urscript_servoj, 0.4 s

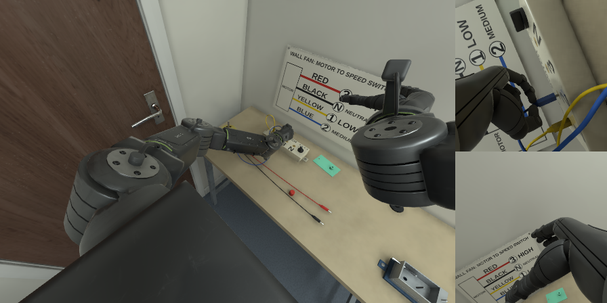R joints 148 4 -124 127 -133 69 25, 483 71 471, 63 68 -37, 75 -65 10, 81, tips 13 -10 103, 18 89 104, 3 90 105, -11 90 102, -24 88 86. L joints 49 37 -79 66 -33 -38 39, 688 302 75, 65 66 -37, -73 68 -6, 0, tips 15 -31 90, 19 -46 92, 5 -37 57, -8 -35 51, -18 -34 47. Torso joints 794. Camera 104 55 657, 42 45 -79, 72 -69 0
servoj([2.5763, 0.0730, -2.1634, 2.2113, -2.3296, 1.2111, 0.4295]) # right
rq_move(0) # right
set_thumb([0.013, -0.010, 0.103]) # right
set_index([0.018, 0.089, 0.104]) # right
set_middle([0.003, 0.090, 0.105]) # right
set_ring([-0.011, 0.090, 0.102]) # right
set_little([-0.024, 0.088, 0.086]) # right
servoj([0.8522, 0.6376, -1.3736, 1.1557, -0.5845, -0.6642, 0.6729]) # left
rq_move(255) # left
set_thumb([0.015, -0.031, 0.090]) # left
set_index([0.019, -0.046, 0.092]) # left
set_middle([0.005, -0.037, 0.057]) # left
set_ring([-0.008, -0.035, 0.051]) # left
set_little([-0.018, -0.034, 0.047]) # left
set_torso([0.794])

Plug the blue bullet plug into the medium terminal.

servoj([2.5733, 0.0719, -2.1653, 2.2048, -2.3301, 1.2069, 0.4262]) # right
servoj([0.8347, 0.6110, -1.3711, 1.0980, -0.6279, -0.6431, 0.7098]) # left
set_thumb([0.016, -0.042, 0.085]) # left
set_index([0.018, -0.034, 0.085]) # left
set_middle([0.005, -0.038, 0.056]) # left
set_ring([-0.008, -0.035, 0.050]) # left
set_little([-0.018, -0.034, 0.045]) # left
